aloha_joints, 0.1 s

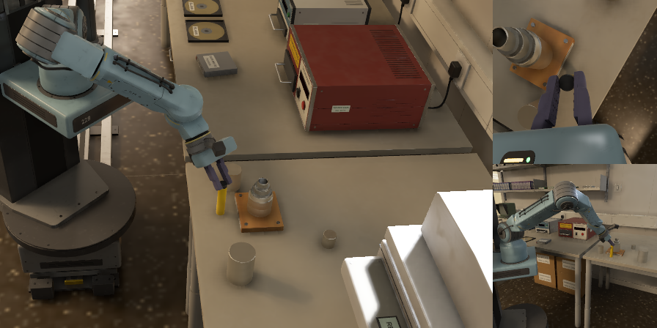R joints 47 60 62 108 -131 49 -105, 679 -79 98, 66 -8 -74, -11 -99 1, 19. Torso joints 421. Base. Camera 1343 -964 1130, -42 63 -66, 78 62 8
[0.826, 1.044, 1.088, 1.884, -2.278, 0.856, -1.834, 0.26, 0.421, 0.000, 0.000, 0.000]

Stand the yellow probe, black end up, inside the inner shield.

[0.835, 1.030, 1.109, 1.883, -2.246, 0.861, -1.864, 0.00, 0.420, 0.000, 0.000, 0.000]
